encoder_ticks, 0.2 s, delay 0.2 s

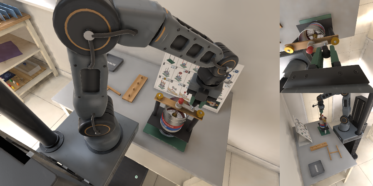R joints 51 1 117 -3 60 -48, 284 -286 312, -1 -5 -100, -2 -100 5, 23. Torso joints 509. Base. Camera -100 -217 741, 57 25 -78, 45 -89 5
2625,2062,3377,2014,2733,1501,23,509,0,0,2048

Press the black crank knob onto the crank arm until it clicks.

2617,2061,3397,1985,2698,1526,0,509,0,0,2048
